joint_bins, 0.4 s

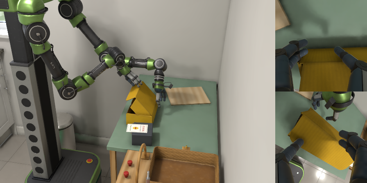R joints -36 12 112 17 -100 78, 527 77 1001, 63 0 -78, 55 -71 44, 80, tips 0 -49 145, 12 48 147, -12 48 147. L joints -5 33 60 39 -89 85, 685 103 876, 14 0 -99, -13 -99 -2, 59, tips 0 39 145, 12 -38 147, -12 -38 147. Torso joints 666. Base. Camera 885 -1588 1905, -18 85 -49, 98 21 1

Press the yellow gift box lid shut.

128 128 128 128 128 128 163 128 128 128 128 128 128 128 128 128 128 128 127 128 129 127 121 128 128 128 128 128 128 128 128 128 128 128 128 128
